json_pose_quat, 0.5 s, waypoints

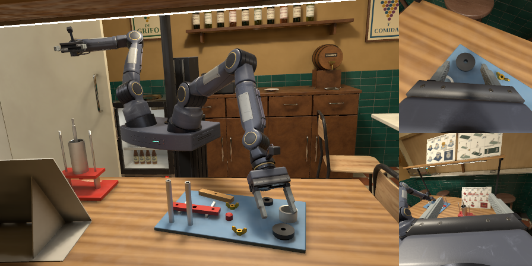R 271 -353 560, 70 71 -7, 71 -71 -3, 110. L 441 738 65, 51 51 -69, 71 -70 0, 76. Base. Camera 1171 990 491, -80 -55 -25, -55 83 -5
{"right": {"position": [0.271, -0.353, 0.560], "rotation": [0.271, -0.679, -0.272, -0.626], "gripper": 0.110}, "left": {"position": [0.441, 0.738, 0.065], "rotation": [0.149, -0.849, -0.354, -0.362], "gripper": 0.076}, "base": [0.000, 0.000, 0.000]}

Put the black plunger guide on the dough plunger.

{"right": {"rotation": [0.271, -0.678, -0.272, -0.626]}, "left": {"position": [0.464, 0.758, 0.036]}}
